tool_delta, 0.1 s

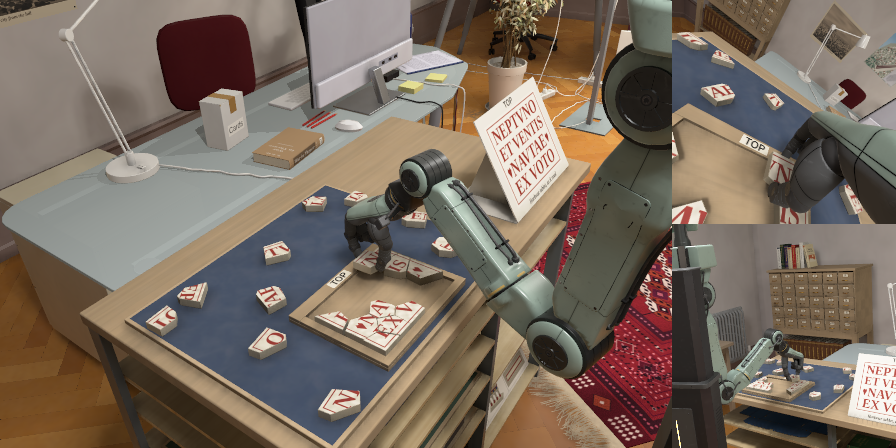R 29 710 960, 0 100 1, -68 0 73, 26, tips 19 26 148, 19 87 150, 8 54 76, -13 51 67. Base. Camera 777, -3 55 84, 100 5 0

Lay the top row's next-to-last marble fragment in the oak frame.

R501499508500500500485t501517496i502484497m500500500r500499501 B500500500
